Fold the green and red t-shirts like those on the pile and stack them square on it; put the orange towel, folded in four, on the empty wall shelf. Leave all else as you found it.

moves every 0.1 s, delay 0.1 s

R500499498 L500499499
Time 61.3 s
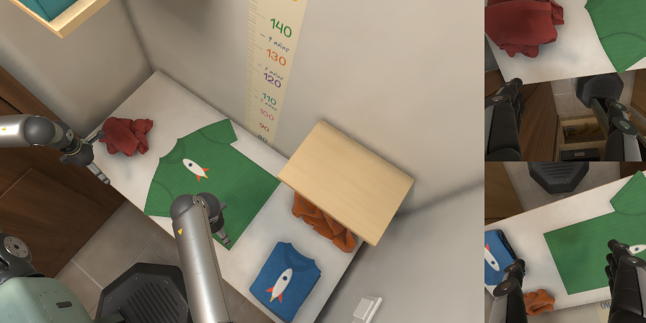C569 R484747288500600500436500577126t500425645i523574647m500574647r477574647e496653218 L380750340499600500565500424126t500576645i523426647m500426647r477426647e315651316

B498498506
B492492521
R499499498 B486485538
L498497495 B481480550
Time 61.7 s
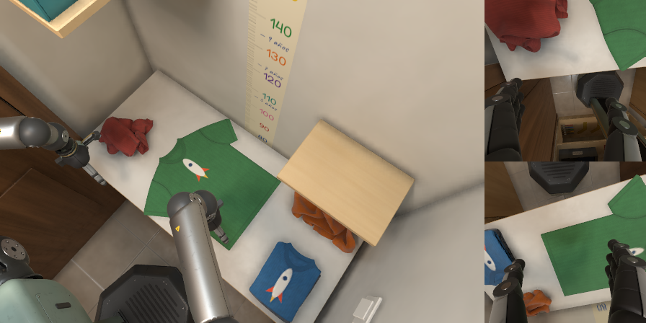C569 R481747290500600499433501574126t500425645i523574647m500574647r477574647e495653218 L374751337499600499568500427126t500576645i523426647m500426647r477426647e312651313

B480478553
B482480548
B488487534
B494494517
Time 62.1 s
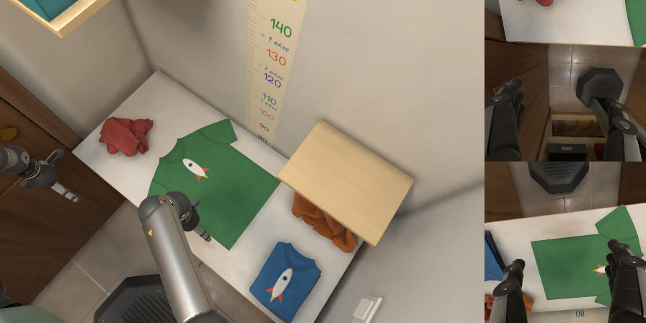C569 R465746289501600500423500563126t500425645i523574647m500574647r477574647e491653223 L353749320500600500578500438126t500576645i523426647m500426647r477426647e295651288

hold
hold
hold
hold
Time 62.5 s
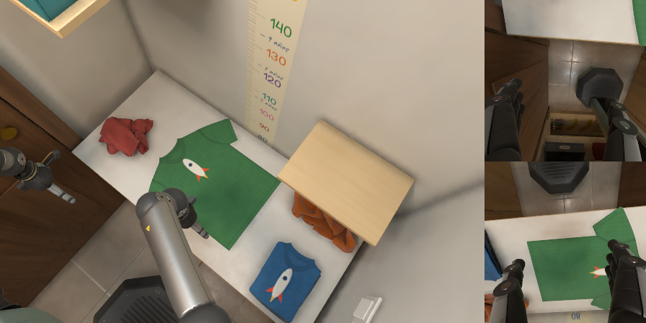C569 R464747291500600499422501562126t500425645i523574647m500574647r477574647e490653224 L351751320500600499579500439126t500576645i523426647m500426647r477426647e293651283

hold
hold
hold
hold
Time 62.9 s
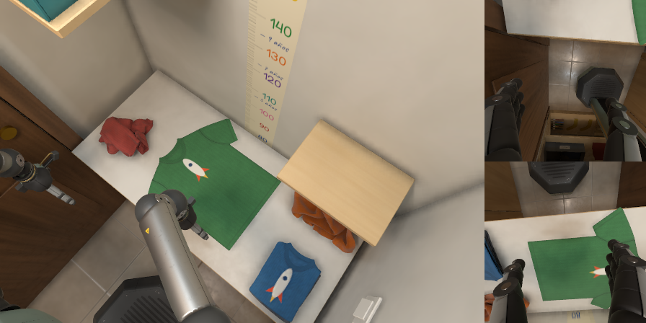C569 R464747290500600500422500562126t500425645i523574647m500574647r477574647e490653224 L351750319500600500579500439126t500576645i523426647m500426647r477426647e293651283

R500498499 L500498499
R500494498e499496501 L500494498e501495501
R500488498e499490501 L500488498e501490502
R500483498e499485502 L500483498e501484502
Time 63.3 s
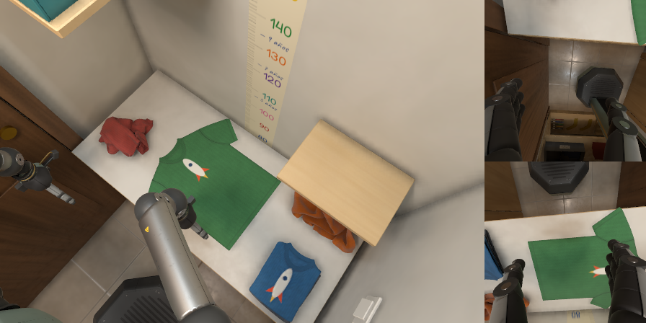C569 R464745291500600500422501562126t500425645i523574647m500574647r477574647e490652224 L351748319500600500579500439126t500576645i523426647m500426647r477426647e293650283

R500479498e499481501 L500479498e501481501
R501475499e498478500 L500474498e501478500
R501476498e498479501 L500475498e501478500
R500477498e499480501 L500476499e501479501
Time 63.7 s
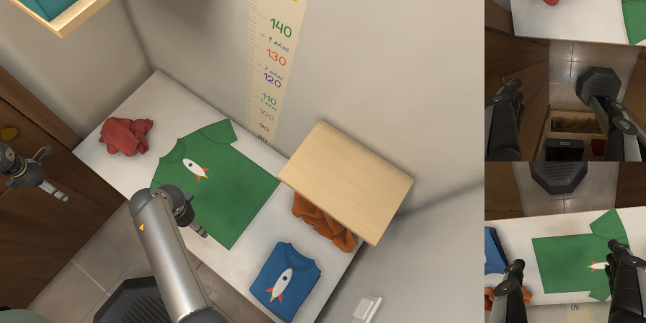C569 R464735291500600500422500562126t500425645i523574647m500574647r477574647e490643223 L351739319500600500579500439126t500576645i523426647m500426647r477426647e293641282

R500478498e499480502 L500478499e501480502
R500478499e499480502 L500478499e501479502
R500479499e499480502 L500479498e502479502
R500479498e498480502 L500478498e501479502
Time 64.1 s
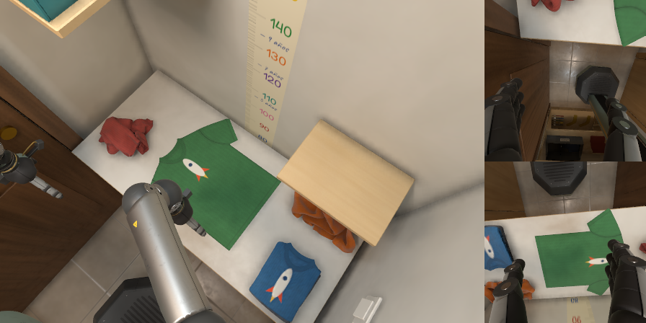C569 R464726291500600500422501562126t500425645i523574647m500574647r477574647e490634223 L351729319500600500579500439126t500576645i523426647m500426647r477426647e293632282

R500478498e499479501 L500477498e501479502
R500478498e499480501 L500478498e501479502
R500479498e499481502 L500479498e502480502
R500478498e498480501 L500478499e502479501
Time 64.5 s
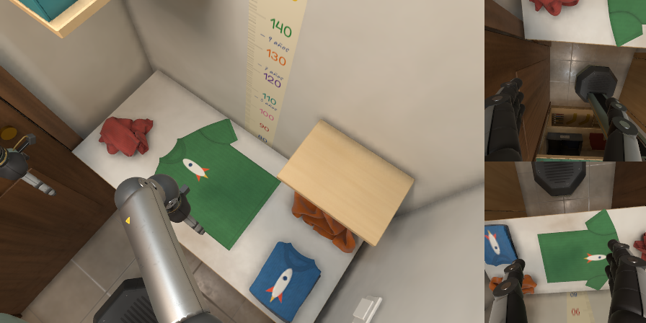C569 R464716290500600500422501562126t500425645i523574647m500574647r477574647e490625223 L351720319500600500579500439126t500576645i523426647m500426647r477426647e292623282

R500481499e498482502 L500480499e501481502
R500479499e499481502 L500479498e501481502
R500478498e499480501 L500478498e501479502
R500478498e499480501 L500478498e501479502
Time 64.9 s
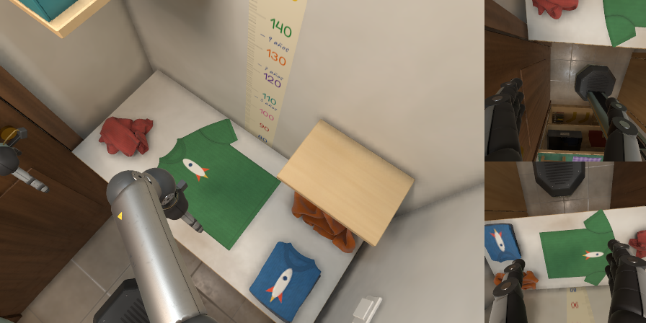C569 R464707291500600500422501562126t500425645i523574647m500574647r477574647e490616223 L351711319500600500579500439126t500576645i523426647m500426647r477426647e293613282

R501481498e499481502 L500480498e501481503
R501484498e499482503 L500484498e501482504
R500489498e499488503 L500489499e502487504
hold
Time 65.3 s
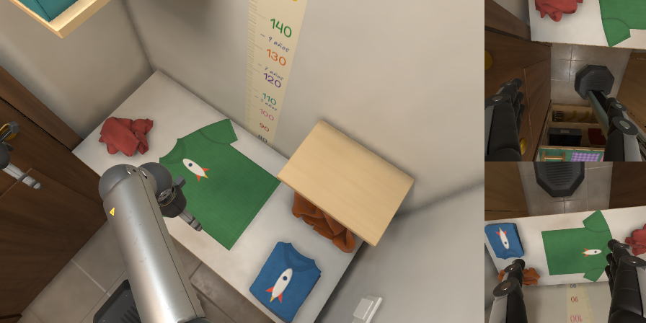C569 R464700290500600500422501562126t500425645i523574647m500574647r477574647e490607224 L351703319500600500579500439126t500576645i523426647m500426647r477426647e293605283

hold
hold
hold
hold
R502503497500497500500t500501500i500499500m500499500r500499500
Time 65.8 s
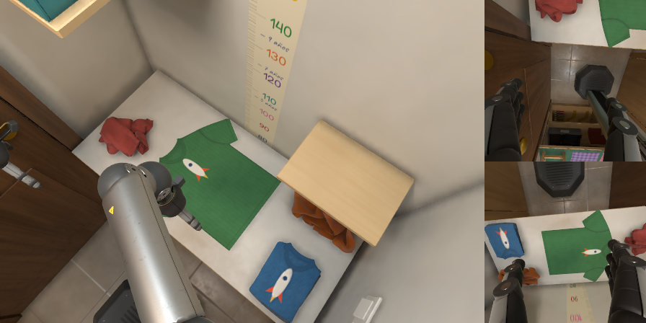C569 R464699291500600500422501562126t500425645i523574647m500574647r477574647e490605224 L351703320500600500579500439126t500576645i523426647m500426647r477426647e293603283

R505509497500493500500t500504502i500498501m500498501r500498501
R508515497500488500500t500515505i500492503m500492503r500492503
R509518496501485500500t500502500i500498500m500498500r500498500
R510520495501485500500t500501498i500498499m500498499r500498499
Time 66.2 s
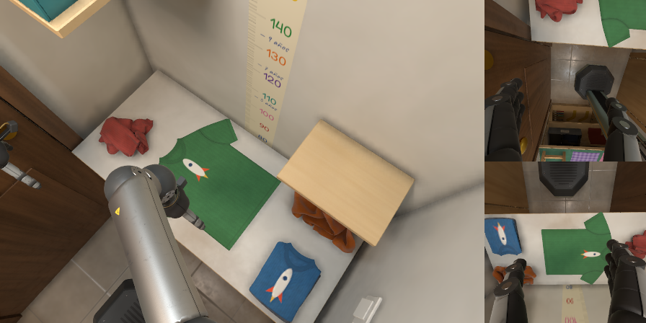C569 R466703290500600499416501553124t500429647i523571648m500571648r477571648e491607224 L351703319500600500579500439126t500576645i523426647m500426647r477426647e293603283

R510520496500485500500t500499497i500498498m500498498r500498498
R511521496500484500500
R510520496501484500500t500503499i500496499m500496499r500496499
R510521496500484500500i500496500m500496500r500496500
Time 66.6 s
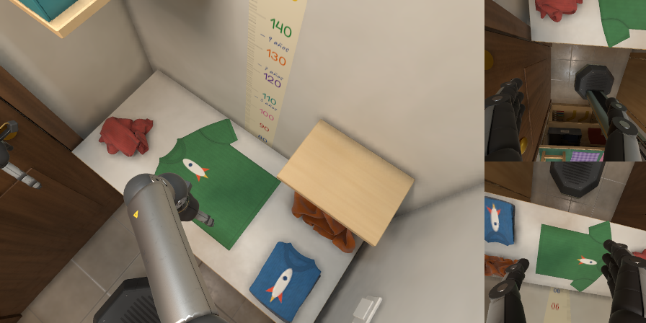C569 R470713289501600500405501532117t500432646i523567647m500567647r477567647e494611224 L351703319500600500579500439126t500576645i523426647m500426647r477426647e293603283

R510521495500484500500t500505500i500494500m500494500r500494500e501506503
R510520496501484500500t500507500i500495500m500495500r500495500
R510520496501485500500t500510500i500494500m500494500r500494500
R510521495500485500500t500509500i500495500m500495500r500495500
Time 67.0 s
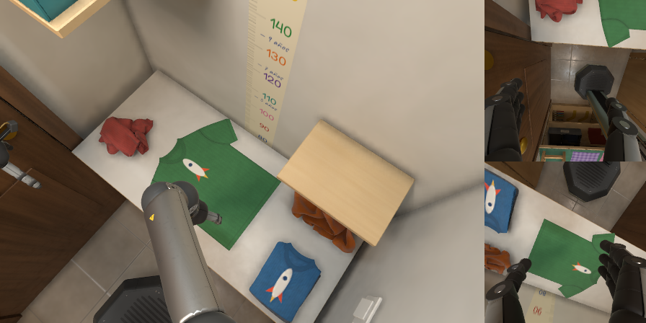C569 R475722288501600500400501508106t500437645i523561647m500561647r477561647e495614224 L351703320500600500579500439126t500576645i523426647m500426647r477426647e293603283

R511520496500484500500t500507500i500494500m500494500r500494500e504514502
R511520496500484500500t500506500i500495500m500495500r500495500e507518501
R510520496500485500500t500506500i500494500m500494500r500494500e508520501
R510520496501485500500t500506499i500495500m500495500r500495500e509521500
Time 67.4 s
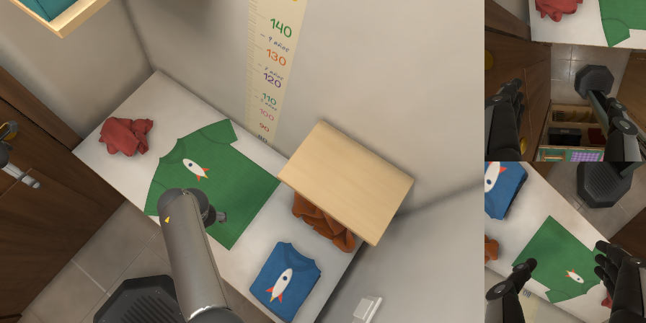C569 R479732287500600500401500484091t500445645i523554647m500554647r477554647e498620225 L351703320500600500579500439126t500576645i523426647m500426647r477426647e293603283

R510521496501484500500t500507499i500494500m500494500r500494500e508522500
R510521496500484500500t500507500i500495500m500495500r500495500
R510520496500484500500t500506500i500494500m500494500r500494500e503516501
R510519496501485500500t500506500i500495500m500495500r500495500e505520500
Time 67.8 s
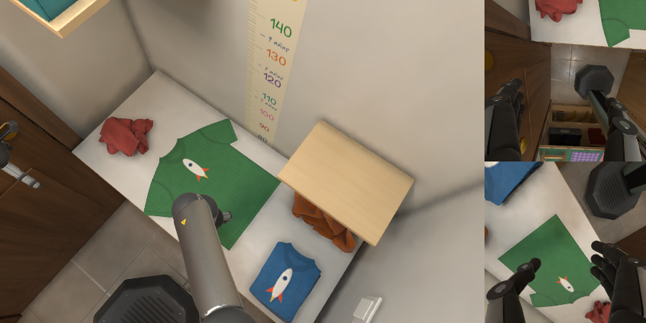C569 R484741285500600500408500460078t500452645i523548646m500548646r477548646e501628225 L351703319500600500579500439126t500576645i523426647m500426647r477426647e293603283

R510520496501485500500t500506500i500494500m500494500r500494500e507521498
R511520496501485500500t500506500i500495500m500495500r500495500e503520500
R510521495500484500500t500507500i500494500m500494500r500494500e504521499
R510520496500484499500t500504500i500495500m500495500r500495500e504523499
